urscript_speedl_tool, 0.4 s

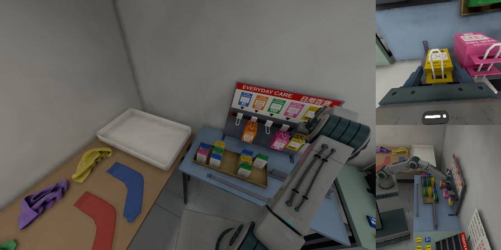R 667 598 529, 10 97 21, -90 0 43, 79. Base. Camera 817, 0 68 74, 100 0 0

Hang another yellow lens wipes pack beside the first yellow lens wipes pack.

speedl(in_tool([0.124, 0.002, -0.134, 0.00, 0.00, 0.00]), a=5)
rq_move(73)
set_base([0.000, 0.000, 0.000])
